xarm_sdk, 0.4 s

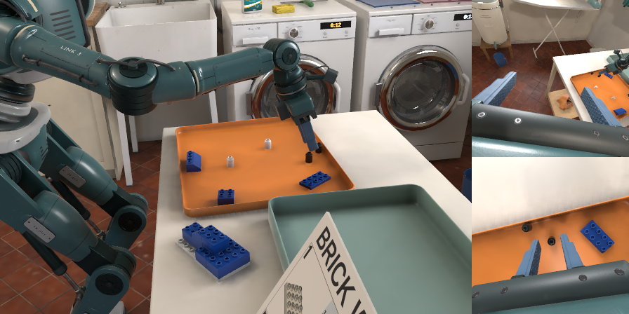R 666 -214 56, 31 2 -95, 11 -99 1, 34. L 442 282 378, 82 -29 -50, -35 -93 -4, 110. Base. Camera 494 -1158 510, 1 89 -46, 100 -3 -5
right.set_servo_cartesian([665.6, -214.4, 56.0, 179.2, -17.9, 6.6])
right.set_gripper_position(266)
left.set_servo_cartesian([441.7, 282.2, 378.5, -175.4, -60.1, -24.6])
left.set_gripper_position(850)
base.move(0.0, 0.0, 0.0)

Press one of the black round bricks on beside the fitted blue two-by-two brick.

right.set_servo_cartesian([667.2, -214.5, 50.3, 179.2, -17.9, 6.8])
left.set_servo_cartesian([441.6, 281.8, 378.6, -175.5, -60.1, -24.6])
